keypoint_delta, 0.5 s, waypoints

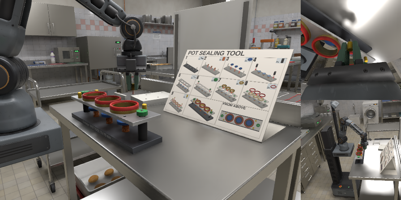R -62 124 700, 0 100 0, 100 0 -2, 13. Base. Camera 273, 0 24 97, 100 1 0

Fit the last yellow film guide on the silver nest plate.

R490500381505500498495500498 B500500500
